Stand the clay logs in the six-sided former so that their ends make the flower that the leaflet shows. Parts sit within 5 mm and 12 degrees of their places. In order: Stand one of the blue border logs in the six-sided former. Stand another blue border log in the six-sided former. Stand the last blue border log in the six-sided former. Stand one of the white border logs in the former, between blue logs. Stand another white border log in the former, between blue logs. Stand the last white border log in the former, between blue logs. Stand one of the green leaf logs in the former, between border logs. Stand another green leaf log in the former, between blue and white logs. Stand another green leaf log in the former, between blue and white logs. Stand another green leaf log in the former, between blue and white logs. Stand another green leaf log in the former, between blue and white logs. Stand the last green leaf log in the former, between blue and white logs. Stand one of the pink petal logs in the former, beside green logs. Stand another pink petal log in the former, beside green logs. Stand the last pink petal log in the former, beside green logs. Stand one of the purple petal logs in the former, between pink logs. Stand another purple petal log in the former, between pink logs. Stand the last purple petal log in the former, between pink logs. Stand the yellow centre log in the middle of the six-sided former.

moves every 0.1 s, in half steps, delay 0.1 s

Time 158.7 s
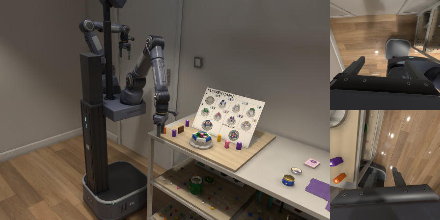C521 R491668576499600500461500408040e479545619 L414597786500600501564500423110e352533738

B430512481
B431511481
B437510482
B440509483
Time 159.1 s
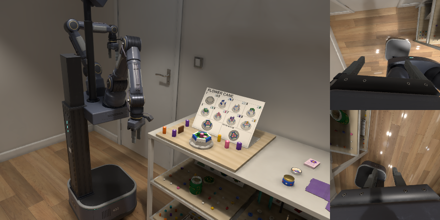C521 R460668557499600500456500410040e450545601 L394597771500600500559500420110e330533727

B446509485
B453508487
B460506489
B466505490
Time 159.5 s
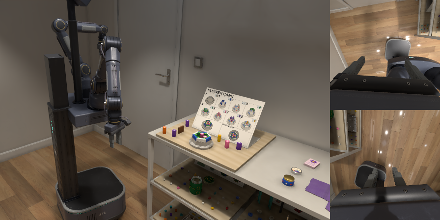C521 R439668546499600500453500412040e433545591 L380597762500600501557500418110e316533721

B475504493
B483503495
hold
B498498500
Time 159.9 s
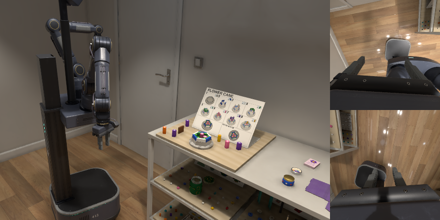C521 R427668540499600500451500413040e420545585 L373597757501600500555500416110e307533717

B502491501
B503482500
B504473500
B505464500
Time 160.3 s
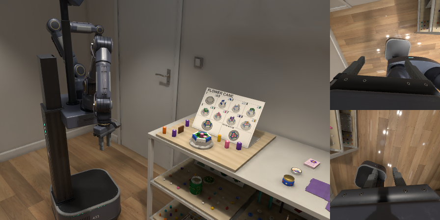C521 R431667537499600500451499413040e423545582 L377597754500600500555500416110e309533714

B506457501
B507450501
B508445501
B509438501
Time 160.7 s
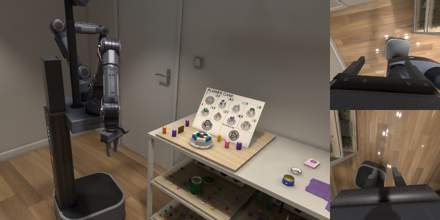C521 R446667521499600500452499413040e438545564 L391597738501600500555500417110e325533696

B509435501
B510430501
B510430501
B511427501
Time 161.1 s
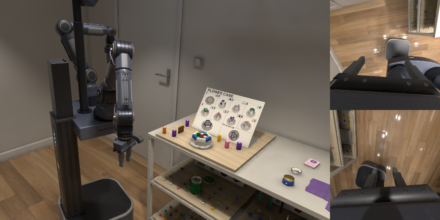C521 R465667499499600500452499412040e458545543 L410597716500600500555500417110e343533675

B511428501
B511427501
B510429501
B509433501
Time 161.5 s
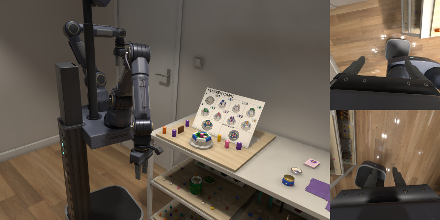C521 R484668480499600500452499412040e473545527 L428597696500600500556500417110e359533658

B509437501
B508443501
B507447501
B506456501
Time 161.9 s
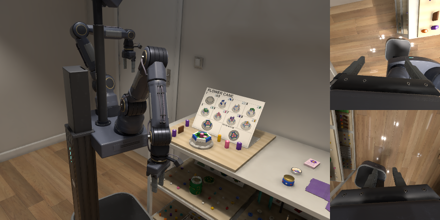C521 R503668458499600500452500412040e495545503 L447597675500600500556500417110e380533634

B506463501
B505471500
B503479500
B501488500
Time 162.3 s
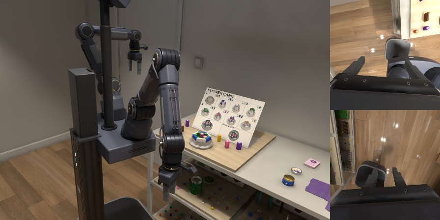C521 R511668450499600500452499412040e502545495 L455597666500600500556500417110e387533625

hold
hold
hold
hold
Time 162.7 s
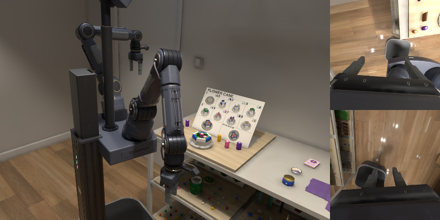C521 R512667448499600500452499412040e504545492 L455597665500600500556500417110e389533623

hold
hold
hold
R518500532500500500505
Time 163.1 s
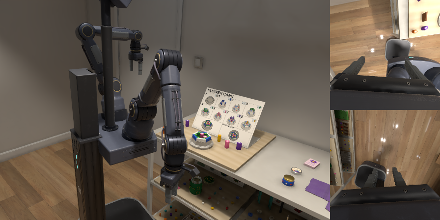C521 R512668448499600500452500412040e504545492 L456597664500600500556500417110e389533623

R540500566
R557500594
R564500608
R567500613
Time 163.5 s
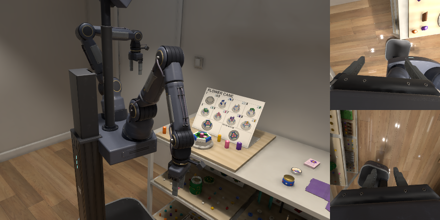C521 R523668465499600500452499412045e506541500 L455597665500600500556500417110e389533623

R567500613
R567500615
R569500613500502498500
R569500613
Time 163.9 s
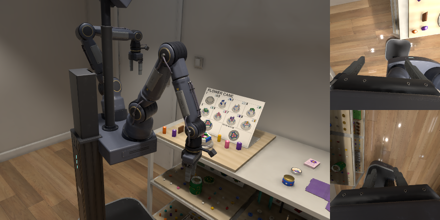C521 R536668486499600500453499412045e509539505 L456597665500600500556500417110e389533623

R567502611
R567502613
R569500613
R567500611
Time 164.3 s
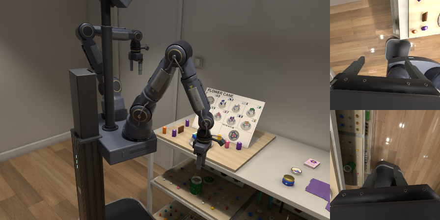C521 R552669512499600499452499412045e517540514 L456597665500600500556500417110e389533623

R567502613
R567502613e547520541
R569500615e547522545
R567500611502502498500
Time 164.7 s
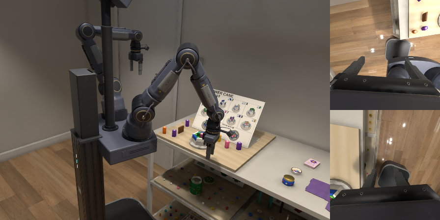C521 R567669536499600499452499412045e528544524 L456597665500600500556500417110e389533623

R567500611
R567502611
R565502612
R565500612
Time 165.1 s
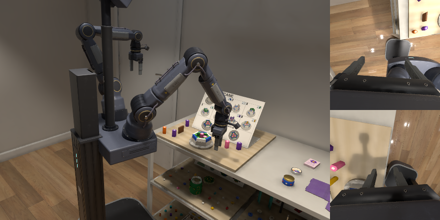C521 R580670557499600500451499413045e535549533 L456597665500600500556500417110e389533623

R566500609
R567500611
R564502608
R552508589
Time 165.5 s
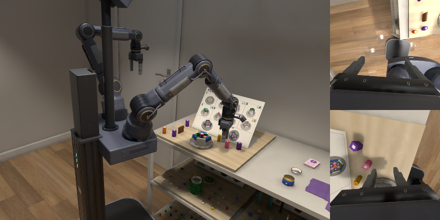C521 R596670583499600500451499413045e545561551 L456597665500600500556500417110e389533623

R537516564
R520512534
hold
R500498500
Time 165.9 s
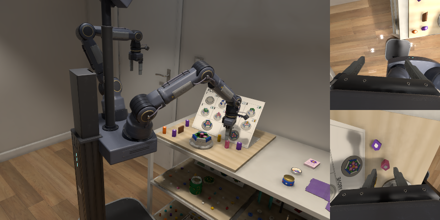C521 R601672592500600500451500413045e548567557 L456597665500600500556500417110e389533623

hold
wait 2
R498498496
R497498494
hold
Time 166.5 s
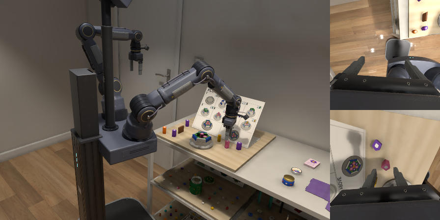C521 R601672591500600500451500413045e548567557 L456597665500600500556500417110e389533623

R498500498
hold
hold
R500514498
R500528498
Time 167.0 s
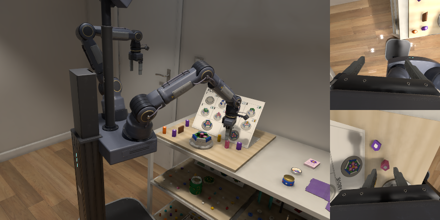C521 R601673591500600500451500413045e548567557 L456597665500600500556500417110e389533623

R500534500
R500526500
R498516498
hold
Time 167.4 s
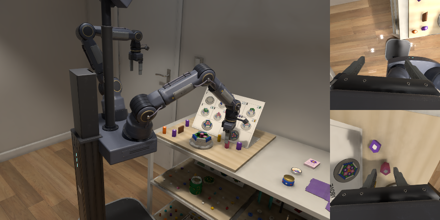C521 R601679591500600500451500413045e550571558 L456597665500600500556500417110e389533623

hold
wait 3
R498496500
hold
hold
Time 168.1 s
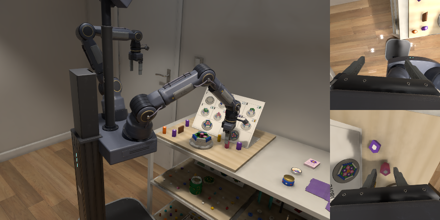C521 R601679591500600500451500413045e550571558 L456597665500600500556500417110e389533623

hold
R498498500500500500479
hold
hold
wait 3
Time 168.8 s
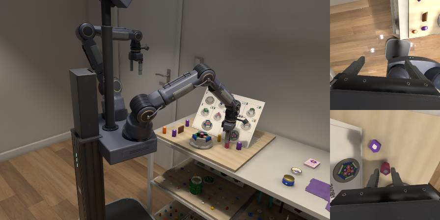C521 R601679591500600500451500413029e550571558 L456597665500600500556500417110e389533623

hold
hold
R500482498
R500452498
R496422500500496498500
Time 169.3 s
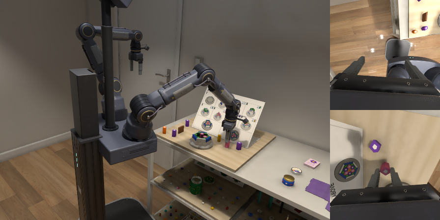C521 R601677591500600500451500413028e549571558 L456597665500600500556500417110e389533623

R490410501500490500500
R480424502500472500500e477460476
R462456504500444500500e483468474
R448484506498424500500e487476475
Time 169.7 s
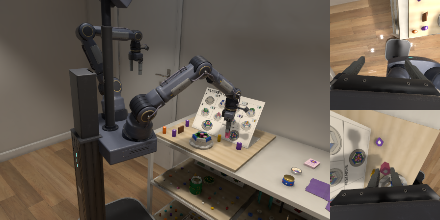C521 R599661592501600500464500407028e544561555 L456597665500600500556500417110e389533623

R445494508498416502500
R445498508500416502500
R445500508500416502500
R444500506500416500500
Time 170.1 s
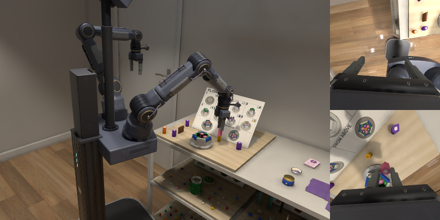C521 R587660594500600500523500403028e542557549 L456597665500600500556500417110e389533623

R442498506500414500500
R444498506500414502500
R445498508500414502500
R447498508500416502500
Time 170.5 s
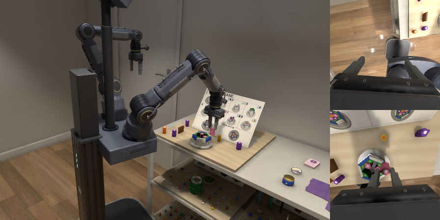C521 R574660596499600500581500441028e539553545 L456597665500600500556500417110e389533623

R445498508500414500500
R444500506500416500500
R442500506500416500500
R448504506500424502500
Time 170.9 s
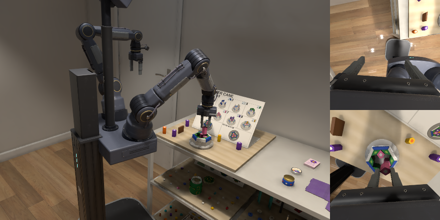C521 R564660597499600499600500491028e538552543 L456597665500600500556500417110e389533623

R460510506500440502500
R474512505500460502500
R488508501500482500500
hold
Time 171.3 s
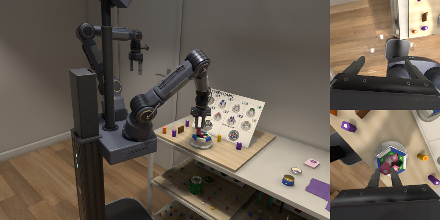C521 R558662599499600499596501529028e539553542 L456597665500600500556500417110e389533623

R498498498
hold
R500504498
R504516498502502498500e510510499
R506530497
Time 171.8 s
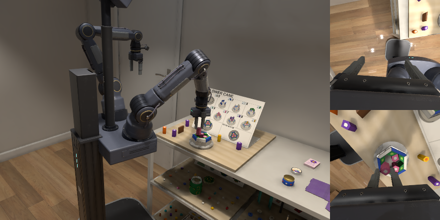C521 R558664598500600499596501529028e540554543 L456597665500600500556500417110e389533623

R504542498
R498542498502500498500
R494536497
R492524497
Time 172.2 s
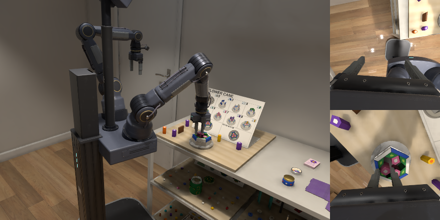C521 R558672598500600500596499529028e543557545 L456597665500600500556500417110e389533623

hold
R498502498
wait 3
R500498500500500500517
hold
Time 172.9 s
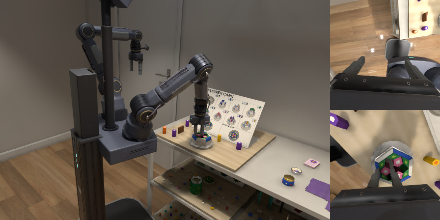C521 R557674598501600500596499529028e543558546 L456597665500600500556500417110e389533623

hold
R498498498
hold
hold
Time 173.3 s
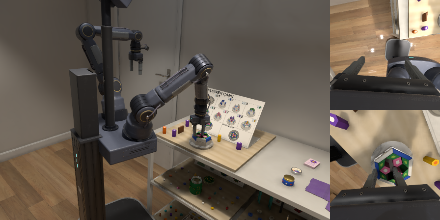C521 R558674598501600500596499529045e543558546 L456597665500600500556500417110e389533623

R494496501
R475484515500498500500
R451472532500494500500
R419476553500488500500
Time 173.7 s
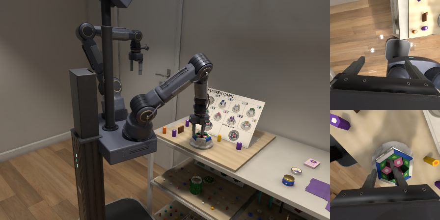C521 R554672600500600500595499530045e541556548 L456597665500600500556500417110e389533623

R399490566498486500500
R386498575498484500500
R391500570500486502500
R410508558500488502500
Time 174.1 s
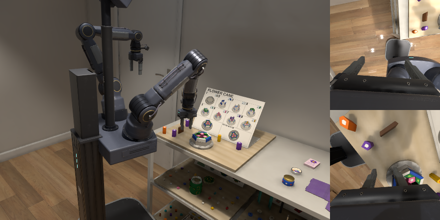C521 R537670612501600499592500538045e538555559 L456597665500600500556500417110e389533623

R432514542500492500500e490516553
R462512522e495512531
Re499504508
hold
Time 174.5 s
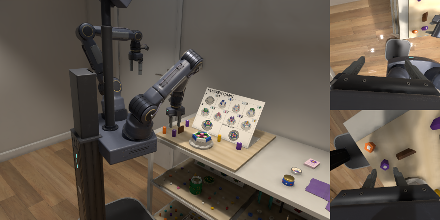C521 R522673622501600499590500544045e534557570 L455597665500600500556500417110e389533623

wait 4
R500500498
hold
hold
hold
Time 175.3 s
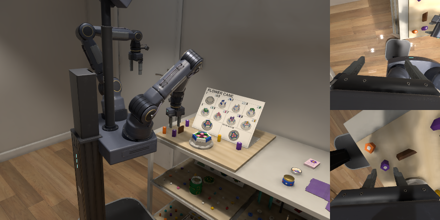C521 R522673622500600499590500544045e535557570 L455597665500600500556500417110e389533623

R498514498502498502500
R498528498
R498534496
R500528498
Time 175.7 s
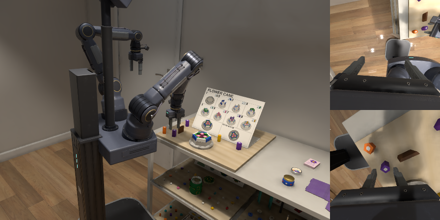C521 R522676622499600500590501544045e536559571 L456597665500600500556500417110e389533623

R500516498
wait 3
R498498498500500500479
hold
hold
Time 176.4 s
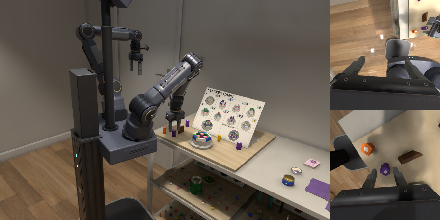C521 R522680622499600500590501544045e536561573 L455597665500600500556500417110e389533623

hold
hold
hold
hold
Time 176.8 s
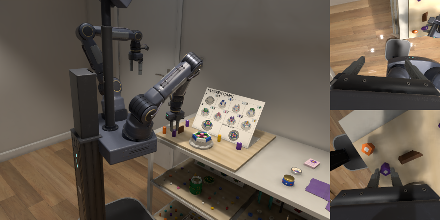C521 R522679622499600500590501544028e536561573 L455597665500600500556500417110e389533623

hold
R500482498
R500450498
R502420496500498500500
R507406493500494500500
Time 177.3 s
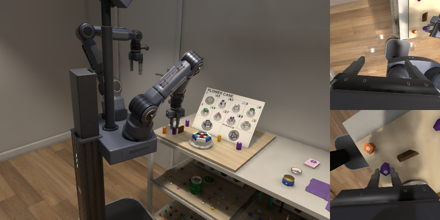C521 R522670622500600500589500545028e534556568 L456597665500600500556500417110e389533623

R532424476500480500500
R569458452500456500500
R597488431500440500500
R608498424500432500500
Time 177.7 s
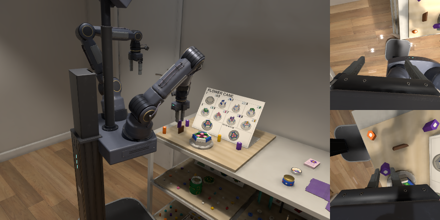C521 R534660613499600500574500567028e537552552 L456597665500600500556500417110e389533623

R608500424500430498500
R604500426500432498500
R591504434500440498500
R574512445500450498500
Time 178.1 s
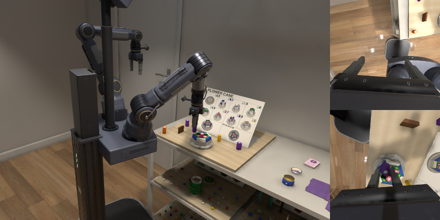C521 R556661598500600500535500594028e542556536 L456597665500600500556500417110e389533623

R547514467500468500500
R521508486500486500500
hold
hold
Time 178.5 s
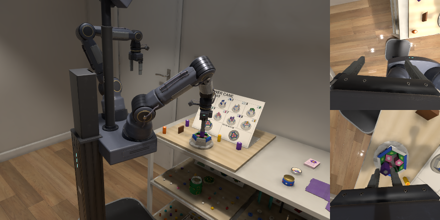C521 R563663594499600500522500598028e544558533 L456597665500600500556500417110e389533623

hold
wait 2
R496498500
hold
hold
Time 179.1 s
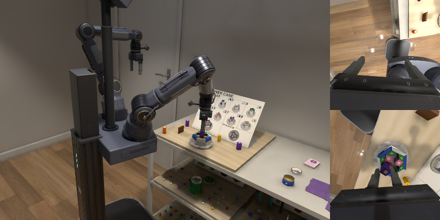C521 R562663594500600500522500598028e544558533 L456597665500600500556500417110e389533623

hold
R498510500
R498524500
R498536500500498502500e521526506
R498542500
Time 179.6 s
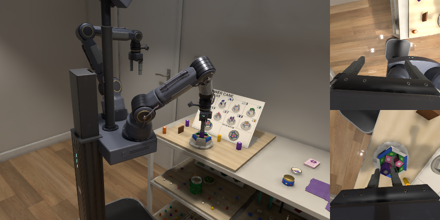C521 R562666594500600500521500598028e546561534 L456597665500600500556500417110e389533623

R498540498500500500500
R498532496
R498518498
hold
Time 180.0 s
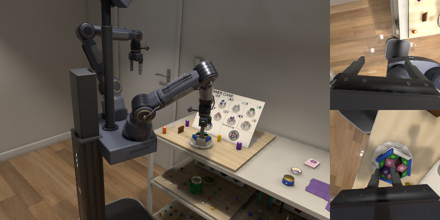C521 R562673594499600500521500598028e548564536 L456597665500600500556500417110e389532623

hold
R498498498
R498498498500500500517
hold
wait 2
